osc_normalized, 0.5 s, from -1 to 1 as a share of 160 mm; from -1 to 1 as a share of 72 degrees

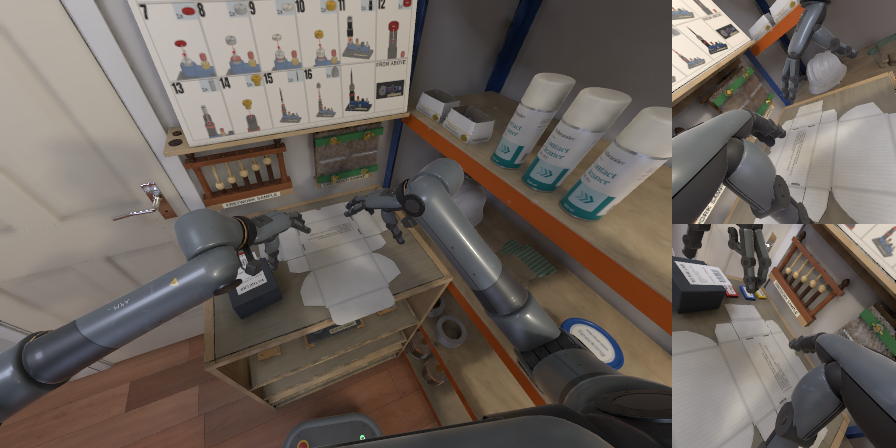R 541 -162 186, 3 0 -100, 72 70 2, 96, tips 19 -31 113, 31 127 112, 6 141 112, -16 78 108. L 499 60 192, 14 -17 -98, -74 63 -22, 96, tips 17 13 122, 29 -106 124, 6 -107 125, -13 -41 67. Base. Head -7 47. Camera 129 -10 653, 68 -8 -73, -12 -99 0

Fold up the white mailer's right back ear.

[0.413, -0.011, -0.372, -0.008, -0.003, 0.181, -1.00, 0.000, 0.000, 0.000, 0.004, 0.027, -0.023, 0.000, 0.000, 0.000, -0.009, 0.115, 0.002, 0.055, -0.309, -0.224, -0.028, -0.057, -0.161, -0.28, 0.001, -0.113, 0.007, -0.010, 0.129, 0.005, 0.000, 0.128, 0.000, 0.000, 0.000, 0.000, 0.000, 0.000, 0.000, 0.000, 0.000]
